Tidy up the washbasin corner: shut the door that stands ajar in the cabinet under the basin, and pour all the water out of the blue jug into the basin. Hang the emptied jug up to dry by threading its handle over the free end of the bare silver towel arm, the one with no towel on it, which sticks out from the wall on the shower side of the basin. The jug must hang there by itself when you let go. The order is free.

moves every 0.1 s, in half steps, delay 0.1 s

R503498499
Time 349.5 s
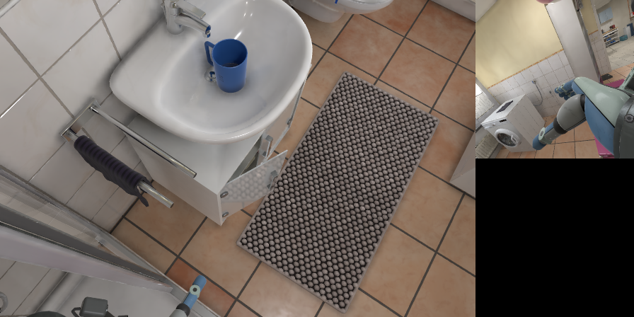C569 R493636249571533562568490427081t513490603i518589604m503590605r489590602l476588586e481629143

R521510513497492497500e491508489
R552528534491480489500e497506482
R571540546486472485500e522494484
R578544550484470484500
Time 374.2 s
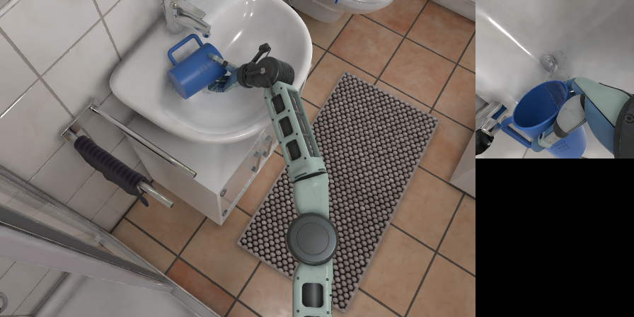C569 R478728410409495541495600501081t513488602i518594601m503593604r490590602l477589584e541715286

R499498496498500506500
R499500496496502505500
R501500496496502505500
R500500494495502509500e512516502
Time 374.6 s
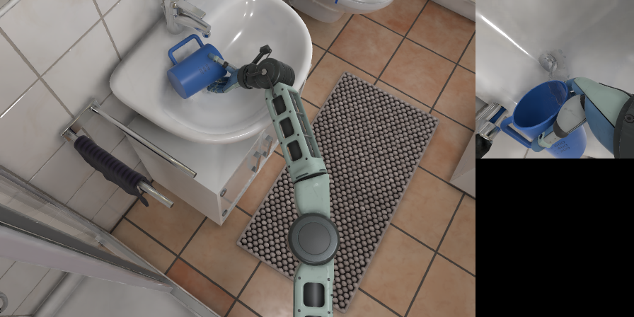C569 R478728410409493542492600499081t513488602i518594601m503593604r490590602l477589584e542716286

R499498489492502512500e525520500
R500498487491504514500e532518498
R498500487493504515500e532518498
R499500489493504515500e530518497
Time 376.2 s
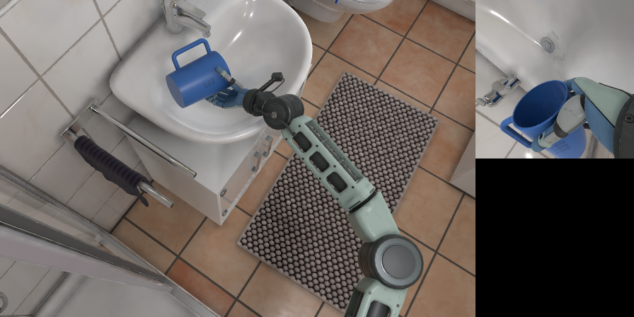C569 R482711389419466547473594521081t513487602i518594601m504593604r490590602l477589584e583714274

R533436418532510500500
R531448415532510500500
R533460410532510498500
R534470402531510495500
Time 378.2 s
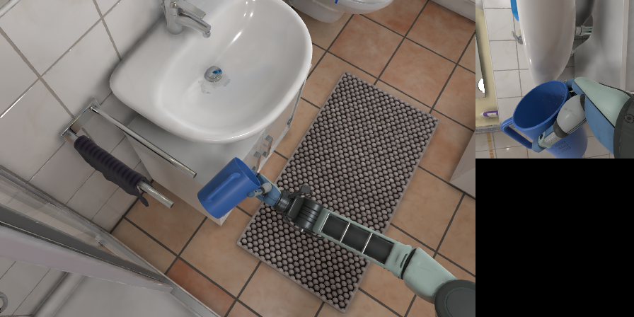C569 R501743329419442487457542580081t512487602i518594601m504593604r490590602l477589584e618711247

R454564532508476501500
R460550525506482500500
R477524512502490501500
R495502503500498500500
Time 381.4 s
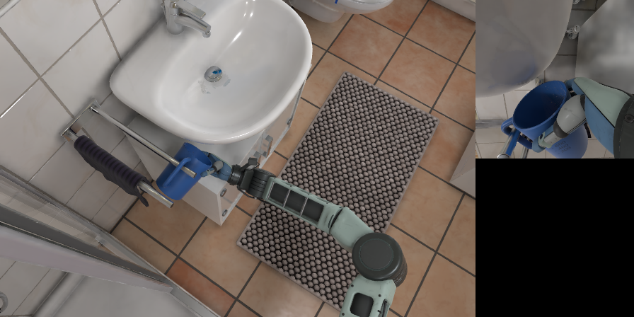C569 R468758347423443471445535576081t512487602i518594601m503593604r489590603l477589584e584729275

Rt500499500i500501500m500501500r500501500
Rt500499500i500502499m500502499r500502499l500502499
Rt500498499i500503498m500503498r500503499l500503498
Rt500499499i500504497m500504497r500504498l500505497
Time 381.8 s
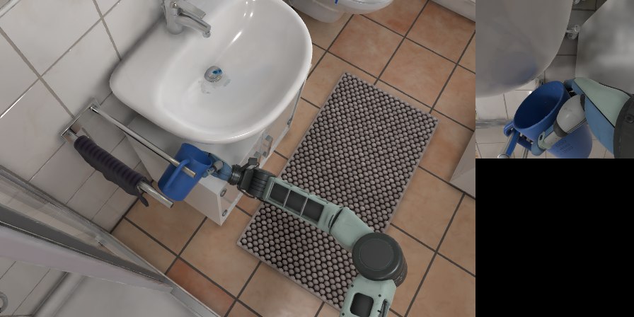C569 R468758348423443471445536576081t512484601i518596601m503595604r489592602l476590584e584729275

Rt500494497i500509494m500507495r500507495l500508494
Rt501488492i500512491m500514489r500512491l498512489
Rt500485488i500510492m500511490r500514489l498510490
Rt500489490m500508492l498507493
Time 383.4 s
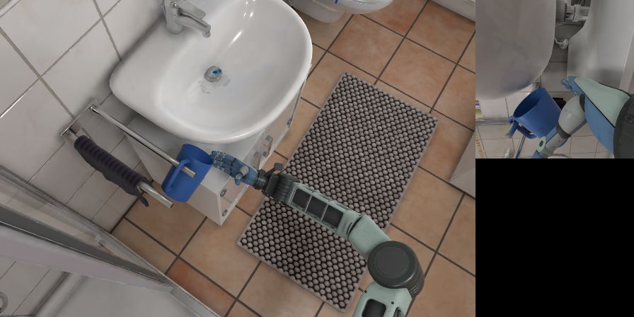C569 R487767347423443472446536576081t512468589i518610590m503611591r489611587l474605569e593730270

R595496446
R590494447
R555496465
hold
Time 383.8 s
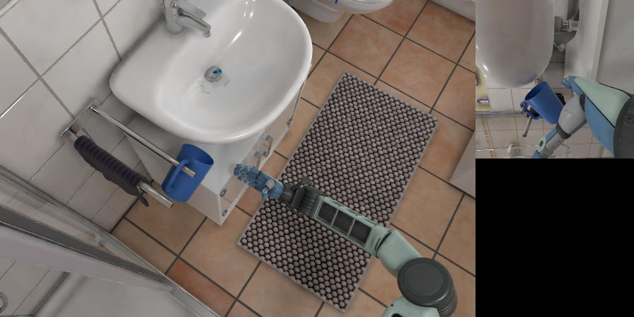C569 R509767335423443472446536576081t512468589i518610590m503611591r489611587l474605569e607725260

hold
hold
hold
R501496498
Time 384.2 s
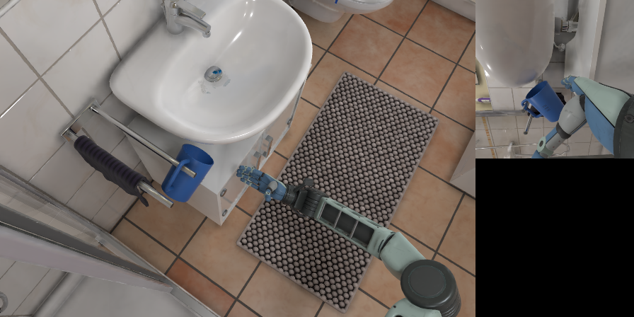C569 R509767335423443471446536576081t512468589i518610590m503611591r489611587l474605569e609725259

hold
hold
R501498498
hold
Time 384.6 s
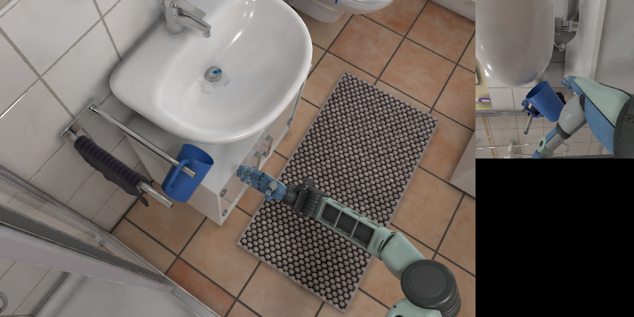C569 R509766335423443471445536576081t512468589i518610590m503611591r489611587l474605569e609724258

hold
hold
hold
hold
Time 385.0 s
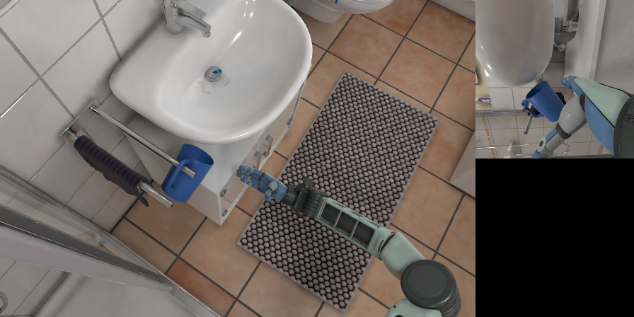C569 R509766335423443471445536576081t512468589i518610590m503611591r489611587l474605569e609724258

hold
hold
hold
hold
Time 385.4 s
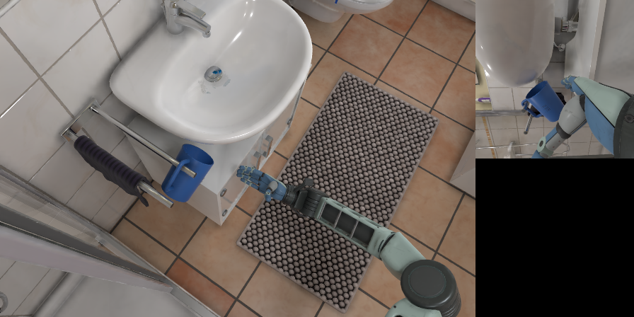C569 R509766335423443471445536576081t512468589i518610590m503611591r489611587l474605569e609724258

done
